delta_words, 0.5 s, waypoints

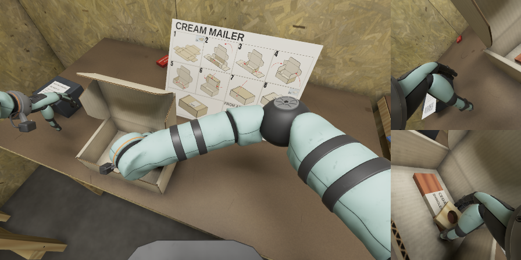R -134 498 256, 1 100 0, -6 0 100, 65, tips 13 0 104, 18 78 105, 3 78 105. L -385 429 346, 3 100 9, -26 10 -96, 70, tips 13 2 105, 18 -80 106, 3 -80 106. Base. Head 0 45. Camera 1309, 0 82 57, 100 0 0

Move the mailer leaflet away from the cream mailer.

R left 4 up 73 near 19 open 1t500500500i500500500m500500500 L right 0 open 1t500500500i500500500m500500500 B500500500
